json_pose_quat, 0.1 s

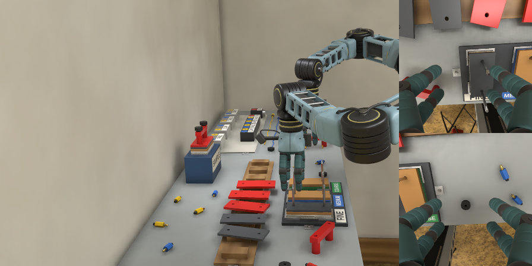R 384 -226 132, 0 0 -100, -4 -100 0, 61, tips 19 -38 131, 19 39 131, -19 38 131, -19 -39 131. L 424 160 121, -1 0 -100, -6 -100 0, 62, tips 19 39 131, 19 -39 131, -19 -39 131, -19 39 131. Base. Camera 366 1543 596, 20 -95 -24, -98 -19 -6
{"right": {"position": [0.384, -0.226, 0.132], "rotation": [0.000, -1.000, 0.021, -0.002], "gripper": 0.061, "thumb": [0.019, -0.038, 0.131], "index": [0.019, 0.039, 0.131], "middle": [-0.019, 0.038, 0.131], "ring": [-0.019, -0.039, 0.131]}, "left": {"position": [0.424, 0.160, 0.121], "rotation": [0.002, 1.000, -0.029, -0.003], "gripper": 0.062, "thumb": [0.019, 0.039, 0.131], "index": [0.019, -0.039, 0.131], "middle": [-0.019, -0.039, 0.131], "ring": [-0.019, 0.039, 0.131]}, "base": [0.000, 0.000, 0.000]}

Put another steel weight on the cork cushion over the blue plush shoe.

{"right": {"thumb": [0.019, -0.039, 0.131], "index": [0.019, 0.038, 0.131]}, "left": {"position": [0.469, 0.205, 0.121], "rotation": [0.002, 0.998, -0.060, 0.001], "middle": [-0.019, -0.038, 0.131]}}
